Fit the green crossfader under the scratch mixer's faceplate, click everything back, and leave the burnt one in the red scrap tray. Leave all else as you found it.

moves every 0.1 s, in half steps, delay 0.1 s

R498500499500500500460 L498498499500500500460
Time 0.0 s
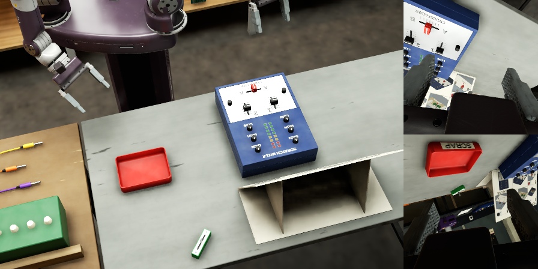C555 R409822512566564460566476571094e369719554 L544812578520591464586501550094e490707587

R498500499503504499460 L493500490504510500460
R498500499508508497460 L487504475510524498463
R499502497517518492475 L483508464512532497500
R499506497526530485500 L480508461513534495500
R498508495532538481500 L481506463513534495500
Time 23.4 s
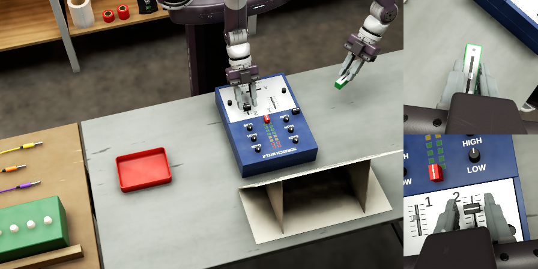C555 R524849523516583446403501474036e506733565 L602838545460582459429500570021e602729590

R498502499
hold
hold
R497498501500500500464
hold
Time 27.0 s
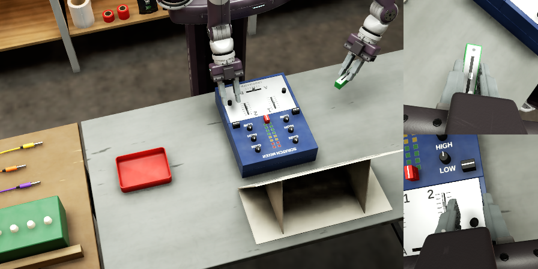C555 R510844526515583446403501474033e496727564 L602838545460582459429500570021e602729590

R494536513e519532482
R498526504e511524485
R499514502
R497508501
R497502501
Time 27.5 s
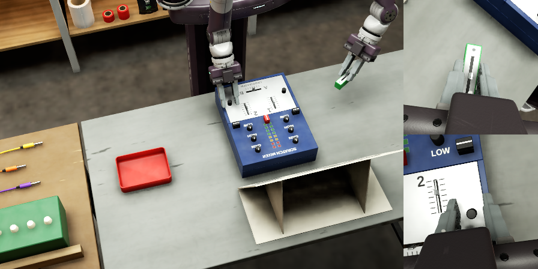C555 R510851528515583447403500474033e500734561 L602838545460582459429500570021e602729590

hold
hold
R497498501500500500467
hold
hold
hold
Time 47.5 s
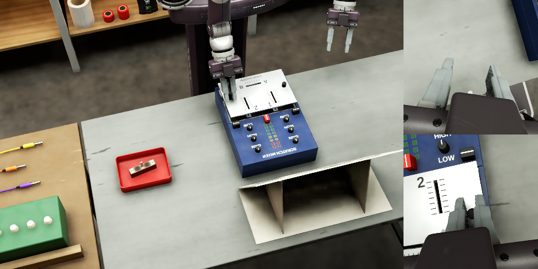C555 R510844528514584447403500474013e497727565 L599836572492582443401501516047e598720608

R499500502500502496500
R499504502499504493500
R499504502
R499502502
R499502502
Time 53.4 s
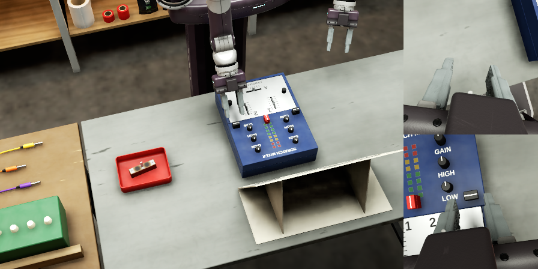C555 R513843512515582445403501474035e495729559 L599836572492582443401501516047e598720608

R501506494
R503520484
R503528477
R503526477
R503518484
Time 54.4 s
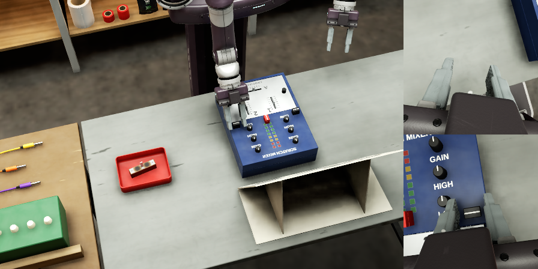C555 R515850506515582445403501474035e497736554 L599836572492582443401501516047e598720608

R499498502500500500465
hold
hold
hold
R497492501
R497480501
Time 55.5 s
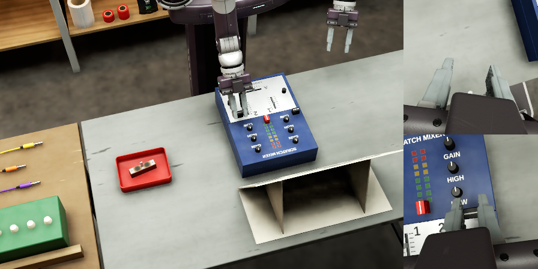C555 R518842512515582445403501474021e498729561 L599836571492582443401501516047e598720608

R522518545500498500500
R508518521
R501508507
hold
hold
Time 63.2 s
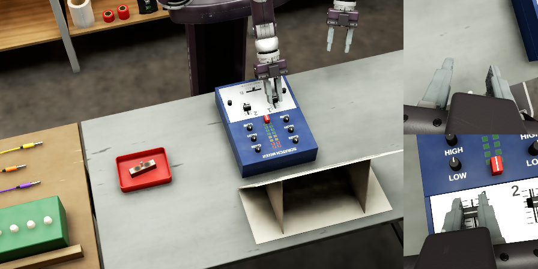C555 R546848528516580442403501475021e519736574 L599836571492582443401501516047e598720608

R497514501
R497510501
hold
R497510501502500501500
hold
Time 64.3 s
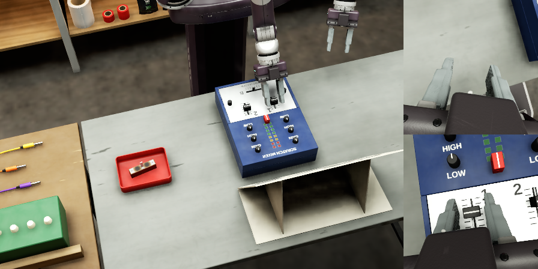C555 R546851528515581443403500474036e520738573 L599836571492582443401501516047e598720608

R497492503
R494474508
R490456507500500500493
R476464476
R460480443
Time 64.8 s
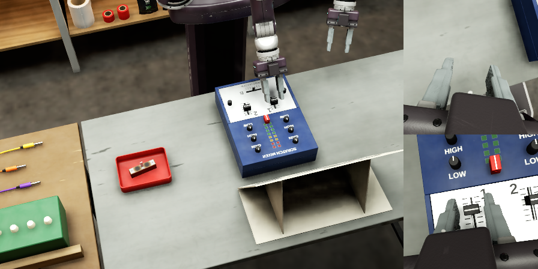C555 R545845529515581443403500474029e518733574 L599836571491582443401501516047e598720608

R459492438503500499500
R468498453
R482500477
hold
hold
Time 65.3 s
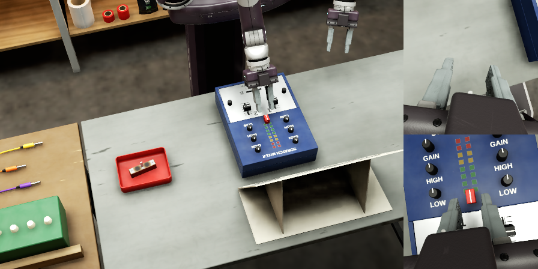C555 R537843517516582444403501474029e510732566 L599836571492582443401501516047e598720608

hold
R502512490
R505526478
R503528477
R504522482497502501500
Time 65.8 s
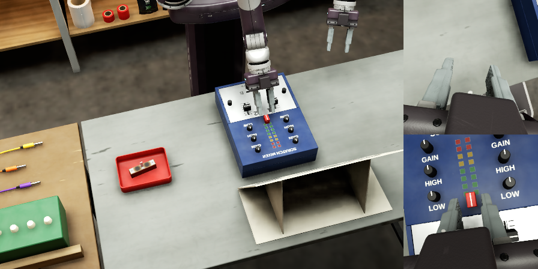C555 R538846515515581444403501474029e511735564 L599836572492582443401501516047e598720608

R500514489
R500506496
R498502499501500498500
R498500499
hold
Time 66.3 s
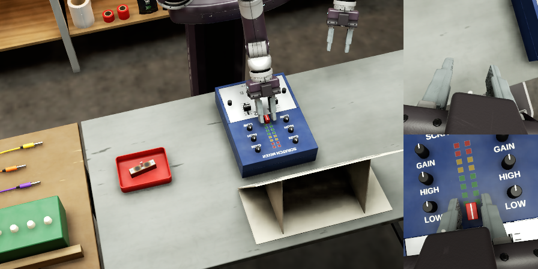C555 R539850511515581443403500475029e513739562 L599836572492582443401501516047e598720608

hold
R499498502500500500471
hold
hold
hold
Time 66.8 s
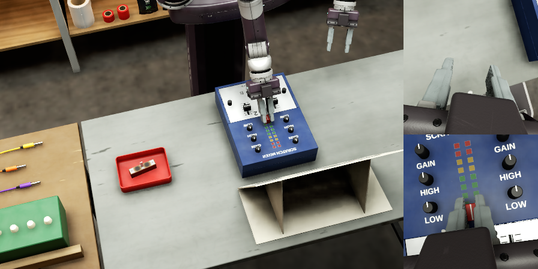C555 R539850511515581443403500475013e513739562 L599836571492582443401501516047e598720608

R497496501
R497484501
R496472505
R491462526
R484460552
R474474578
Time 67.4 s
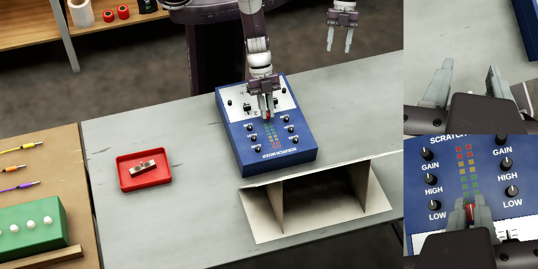C555 R538844515515581443403501475013e510731567 L599836571491582443401501516047e598720608

R469490600
R468500604499498502500
R471504596
R478512569
R485518539
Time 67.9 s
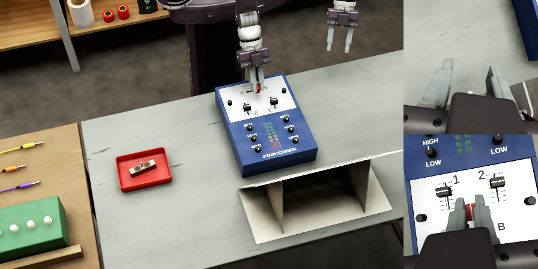C555 R532842538515581443403500474013e512728578 L599836572492582443401501516047e598720608

R490512518
hold
hold
hold
R499506502501500498500
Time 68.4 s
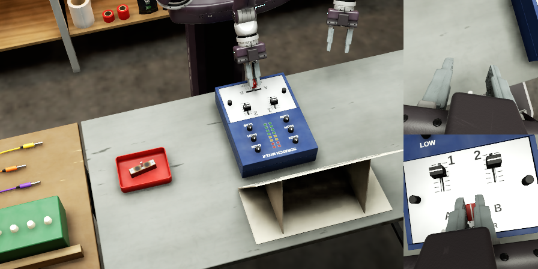C555 R530844543515581443403500474013e514729581 L599836571492582443401501516047e598720608

R501512503503500499500
R499510502
R497506503
R497508503e509508495
R497510501e510512493
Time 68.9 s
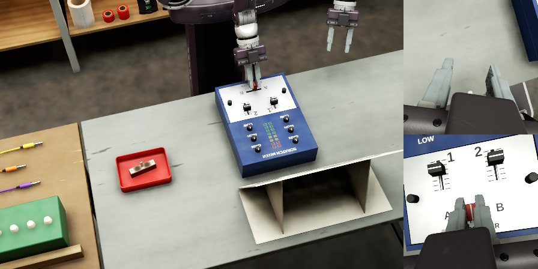C555 R530847543515582444403501474013e515731580 L599836571492582443401501516047e598720608

R499516502e510516493
R500520500e510520493
R498512499e507512494
R497506501e504508495
R497506503e502508496
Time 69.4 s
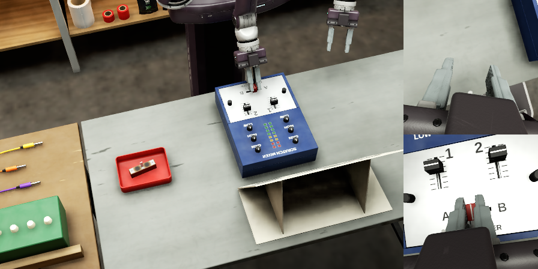C555 R531850543516581444403501474013e517734578 L599836572492582443401501516047e598720607

Re501506498
hold
hold
R496506500502500501516
hold
hold
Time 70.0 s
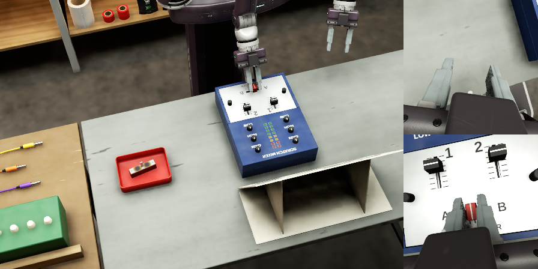C555 R530851543515581444403500474030e517735578 L599836572492582443401501516047e598720608

hold
R498486505
R495464511
R488446512501498498500
R482436507500494500500
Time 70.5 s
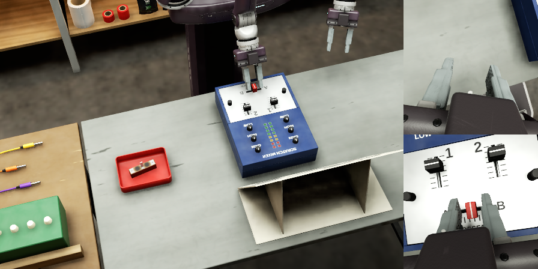C555 R530848544515582444403501474029e516732580 L599836571492582443401501516047e598720608

R462442503500486500518
R436454500500476500500
R420466502500472500500
R415472504500470500500e400472493 Le501500498
R417476505500470500500e395478500
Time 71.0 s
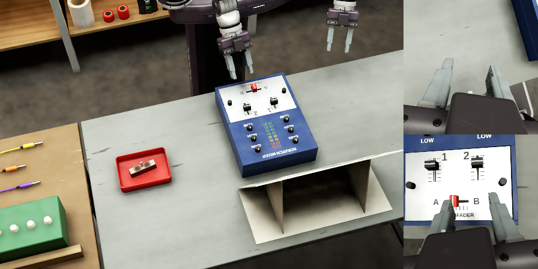C555 R518834545525582448409501458047e498718580 L599836571491582443401501516047e598720608

R421476505500470500500e404478499
R435480504500476500500e426482498
R455488502500484500500
R475494502499492502500
hold
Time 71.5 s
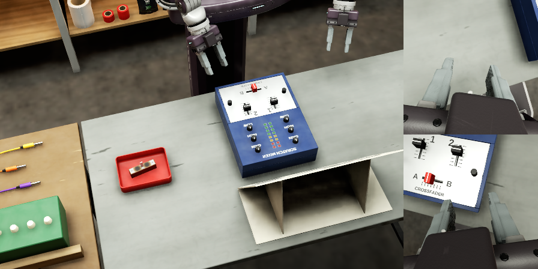C555 R499829546537581455422501438047e475713580 L598836572492582443401501516047e598720608

hold
hold
hold
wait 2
R498500499
hold
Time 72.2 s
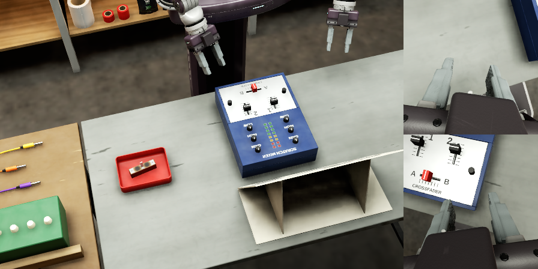C555 R498828546537582455422500437047e474713580 L599836572492582443401501516047e598720608

hold
hold
R497498501
hold
hold
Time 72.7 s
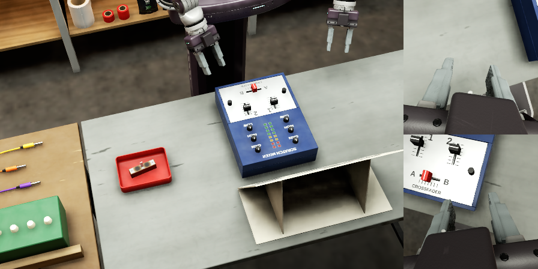C555 R498828546537582455422500437047e474713580 L599836572492582443401501516047e598720608

hold
hold
hold
hold
hold
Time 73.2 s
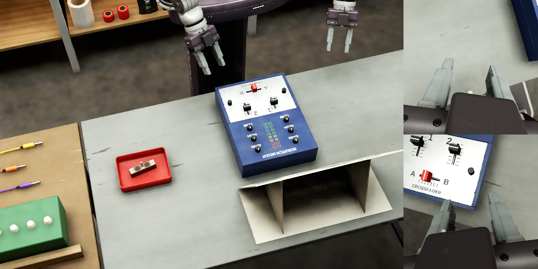C555 R498828546537582455422500437047e474713580 L599836572492582443401501516047e598720608

done
